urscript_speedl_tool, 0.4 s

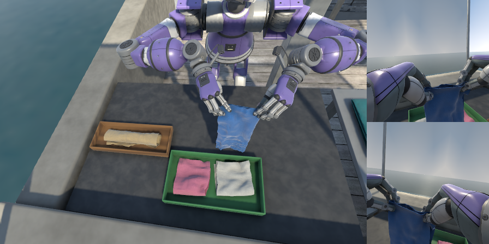R 84 535 370, 47 76 -44, -14 -43 -89, 0, tips 13 41 125, 26 48 125, 2 51 127, -13 47 122. L 185 536 356, -64 72 -25, 13 43 89, 0, tips 17 -42 123, 21 -58 125, 4 -57 124, -12 -53 122. Base. Camera 1647, -9 85 52, 99 11 0

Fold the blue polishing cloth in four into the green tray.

speedl(in_tool([-0.038, 0.014, 0.088, -0.19, 0.01, -0.12]), a=5) # right
rq_move(254) # right
set_thumb([0.000, 0.000, 0.000]) # right
set_index([0.000, 0.000, 0.000]) # right
set_middle([0.000, 0.000, 0.000]) # right
set_ring([0.000, 0.000, 0.000]) # right
speedl(in_tool([-0.067, -0.016, 0.073, 0.19, -0.06, 0.12]), a=5) # left
rq_move(255) # left
set_thumb([0.000, 0.000, 0.000]) # left
set_index([0.000, 0.000, 0.000]) # left
set_middle([0.000, 0.000, 0.000]) # left
set_ring([0.000, 0.000, 0.000]) # left
set_base([0.000, 0.000, 0.000])
